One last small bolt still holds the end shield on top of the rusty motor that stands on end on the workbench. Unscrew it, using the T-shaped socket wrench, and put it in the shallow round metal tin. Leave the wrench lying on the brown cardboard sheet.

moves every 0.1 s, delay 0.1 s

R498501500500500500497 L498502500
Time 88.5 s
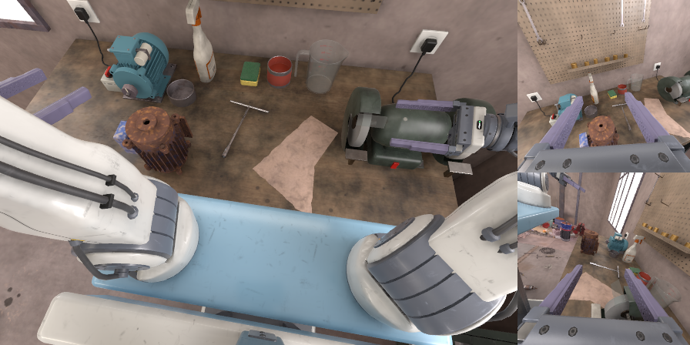C563 R567612337408523532528481594079e595530298 L420575332541526588590503457080e435502278

R494501502503498497500 L496504502500502500500
R488503503507494492500 L493510504500504499500
R480504506512488489497 L488516506499508497500
R473505507515482487495 L483522508499511495500
R468506509518476487500 L480526510500514495500
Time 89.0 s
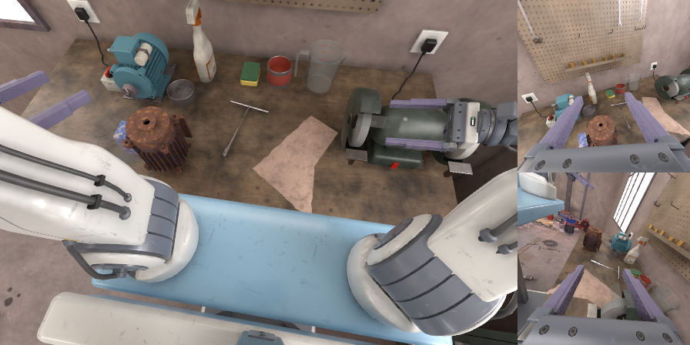C563 R562613339408529525516469594072e590528301 L418579333547525584587500451080e425505279

R463507510520472488497 L478530512500515495500
R460507511522468488500 L476533513500515497500
R460507511524466489497 L476534513500514499500
R460507511526465490500 L475535513500514501500
R461507512527464491500 L474535513501513503500
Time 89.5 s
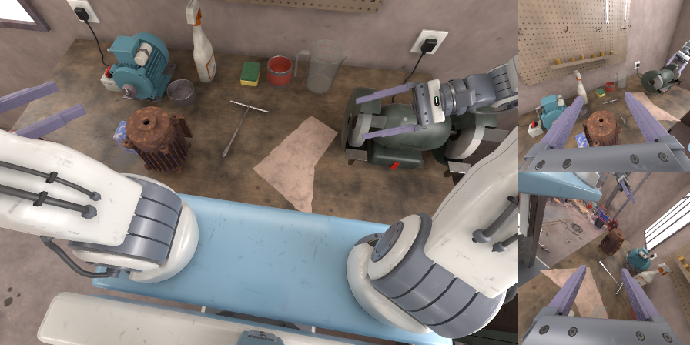C563 R546615343410543493466441573066e578527312 L408593339566523571574497432080e403516286

R461508512528463493500 L474536513501513504500
R461507512529462494495 L474536513501512504500
R461508512530461496500 L476538511501511504500
R462508513530461497497 L478539508501510503500
R462508514530460498500 L480541505501508502500
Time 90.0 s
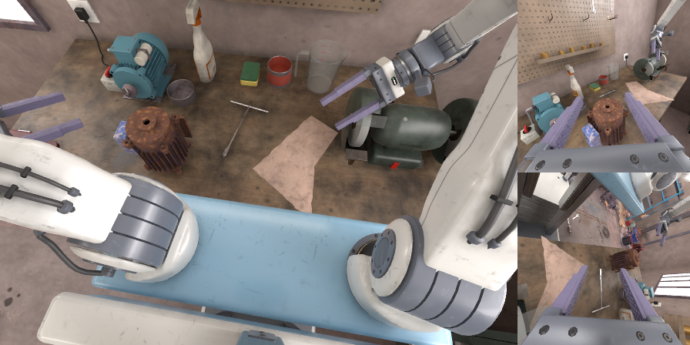C563 R533618348423556470437426523058e562527320 L400606343575526561563502422080e389531294

R463509515529459500497 L483543501500507500500
R464511515528459501500 L485544498500506499500
R465513517527459502500 L488544495500505498500
R466516518526459504500 L490544494500504497500
R467519520525460505495 L491545492499503497500
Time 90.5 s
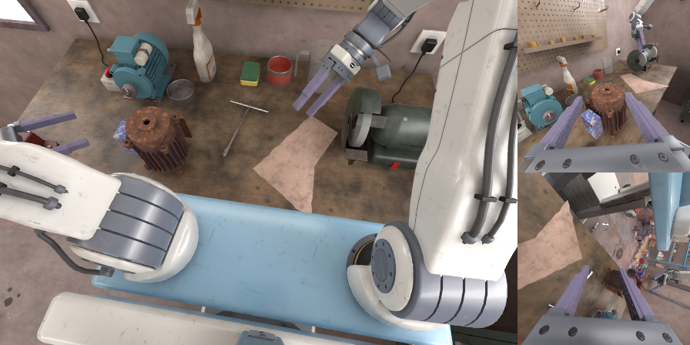C563 R519622354444571457444429458055e547530326 L395622342581524554555501417080e379548298

R469522521524460505500 L491544492499503497500
R472524521523461506497 L492542492500503498500
R473526522522461506500 L493537493500503499500
R474528523520462506497 L494531494501503500500
R474528523519462506500 L495523496
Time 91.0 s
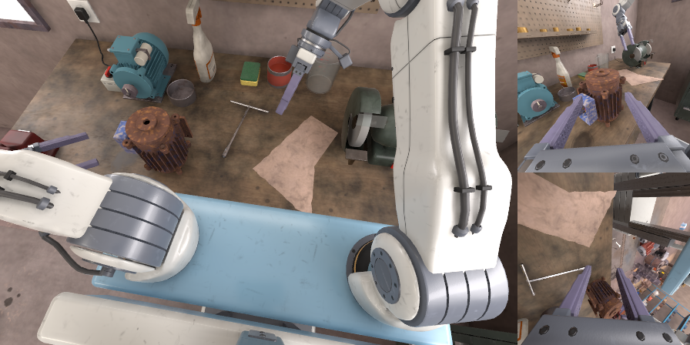C563 R508631363463581455485447417044e535539332 L393638339583522550552500414080e373563298

R474528524518463506500
R474528524518463506500
R474528525517464506496
R474527525516464506500
R474527525515465505500
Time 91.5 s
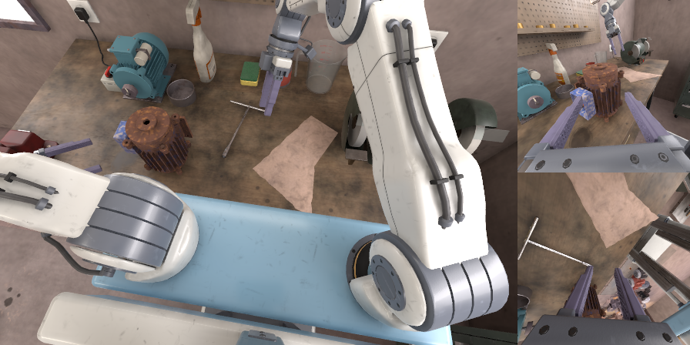C563 R498642372478589460534469411040e524550336 L392641338584522550551500414080e373566298

R473527525515466505500
R473527525515467505500
R472528526514469504500
R472528526513470504500
R473527526513471503500
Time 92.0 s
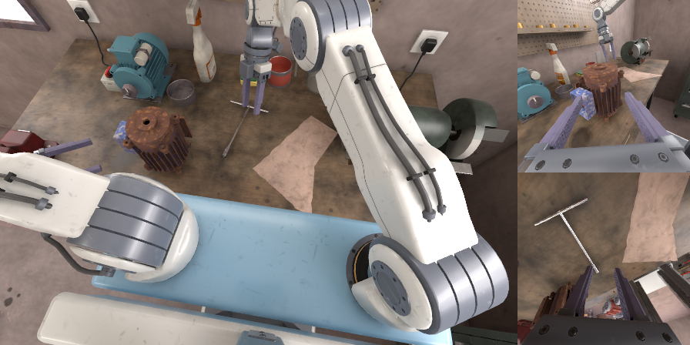C563 R488653382489595471572488432040e515563338 L392641338584522550551500414080e373566298

R474525525512473503500
R476522523511475503500
R480519520510477502500
R485514515508482502500
R490508510
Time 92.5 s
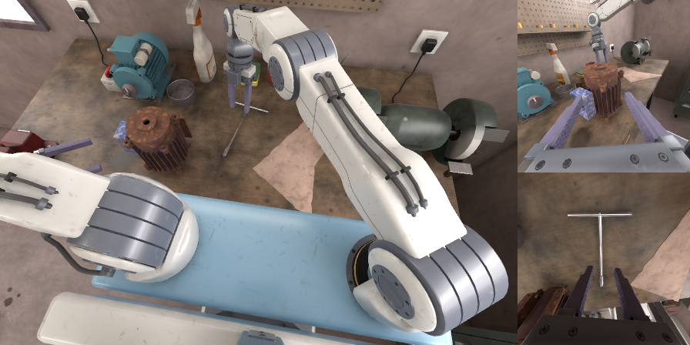C563 R480661390494598483592499462040e509576338 L392641338584522550551500414080e373566298

hold
hold
hold
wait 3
R497502504 L496503501
L495504501
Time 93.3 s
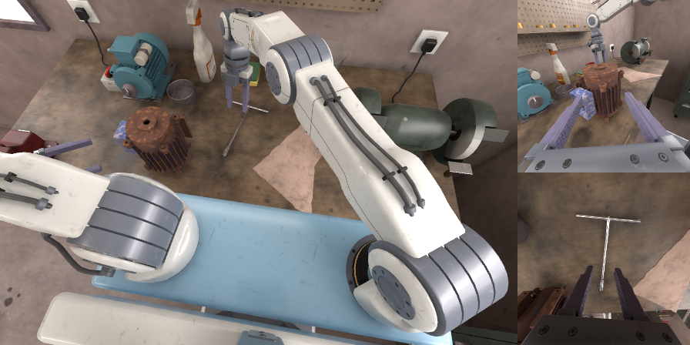C563 R479661391493599484593500464040e508577338 L392641338584522550551500414080e373566298

hold
R497502504
hold
R497502503
hold
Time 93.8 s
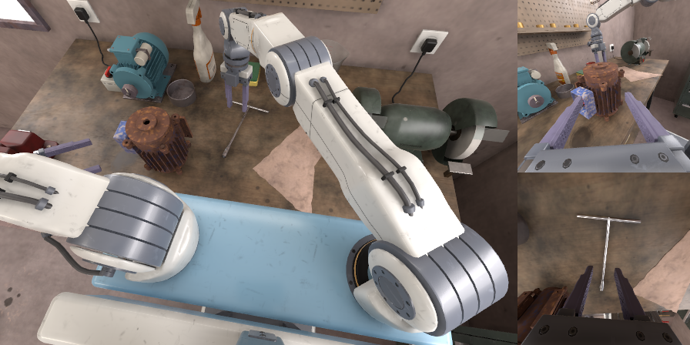C563 R479662391493599484593500464040e508578338 L392641338584522550551500414080e372567298

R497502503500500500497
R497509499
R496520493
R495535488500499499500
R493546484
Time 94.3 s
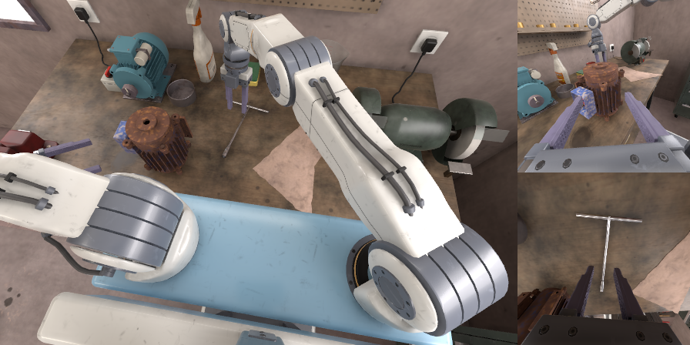C563 R478665389493599484593501464037e508577337 L392641338584522550551500414080e372567298

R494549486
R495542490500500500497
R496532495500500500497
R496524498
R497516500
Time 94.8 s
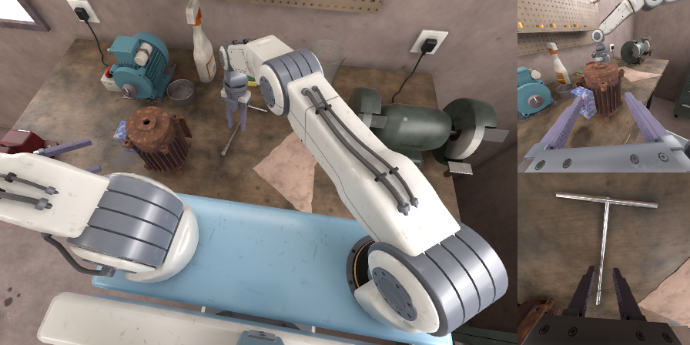C563 R477681384494599484593500464034e506585337 L392641338584522550551500414080e372567298

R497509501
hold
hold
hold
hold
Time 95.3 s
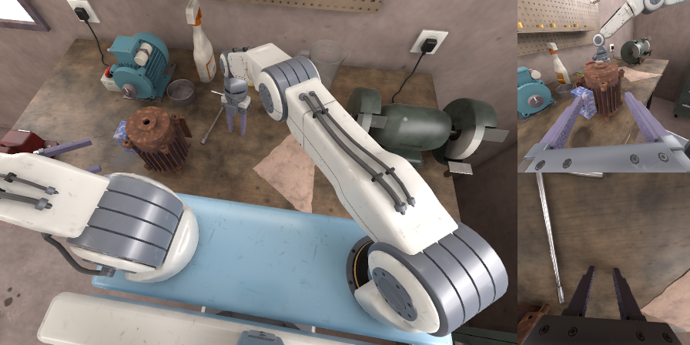C563 R477683383494599484593500464034e506586337 L392641338584522550551500414080e372567298

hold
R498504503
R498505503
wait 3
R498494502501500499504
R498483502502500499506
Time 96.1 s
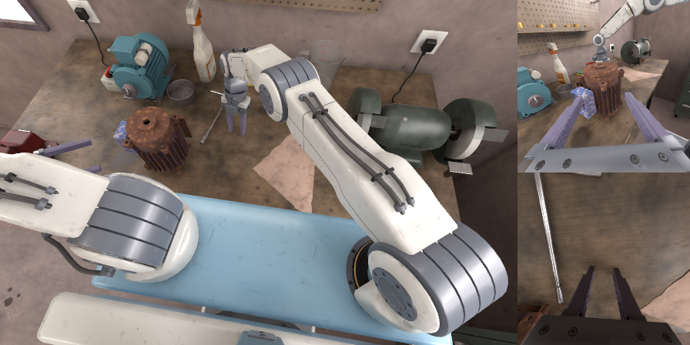C563 R477684384494599484593500464034e506586337 L392641338584522550551500414080e372567298

R494473506506500498500
R488471511509500496500
R481479518513500495500
R475489523515500494500
R471496526517500493500
